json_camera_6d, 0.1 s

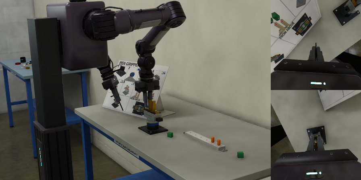R 61 71 1961, 4 97 22, 93 -12 35, 9. L -91 50 2124, 38 92 12, -22 22 -95, 5. Base. Camera 621, -5 -97 -22
{"right": {"position": [0.061, 0.071, 1.961], "rotation": [-0.365, -0.189, 0.912, 0.930, -0.119, 0.347], "gripper": 0.009}, "left": {"position": [-0.091, 0.050, 2.124], "rotation": [0.899, -0.334, -0.282, -0.219, 0.216, -0.952], "gripper": 0.005}, "base": [0.000, 0.000, 0.000]}

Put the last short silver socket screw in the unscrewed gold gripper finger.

{"right": {"position": [0.063, 0.072, 1.962], "rotation": [-0.016, -0.219, 0.976, 0.999, -0.045, 0.006], "gripper": 0.000}, "left": {"position": [-0.091, 0.050, 2.124], "rotation": [0.900, -0.333, -0.283, -0.219, 0.217, -0.951], "gripper": 0.000}, "base": [0.000, 0.000, 0.000]}
